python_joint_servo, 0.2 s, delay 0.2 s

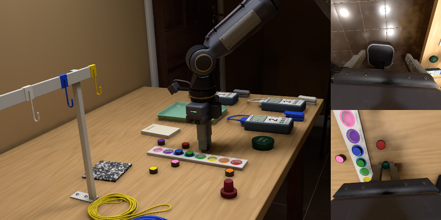R joints 25 41 -29 75 5 53 35, 431 -560 18, 0 0 -100, -99 -14 0, 19. L joints -43 44 -8 62 -11 87 38, 478 -57 264, 0 0 -100, 0 -100 0, 110. Torso joints 470. Camera 1248 -29 429, -74 -60 -31, -61 79 -7
right.servo_j([0.431, 0.710, -0.498, 1.317, 0.090, 0.925, 0.602])
right.gripper.move(0.019)
left.servo_j([-0.743, 0.761, -0.132, 1.080, -0.189, 1.518, 0.668])
left.gripper.move(0.110)
torso.move(0.470)

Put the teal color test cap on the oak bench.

right.servo_j([0.432, 0.712, -0.498, 1.318, 0.090, 0.924, 0.602])
right.gripper.move(0.032)
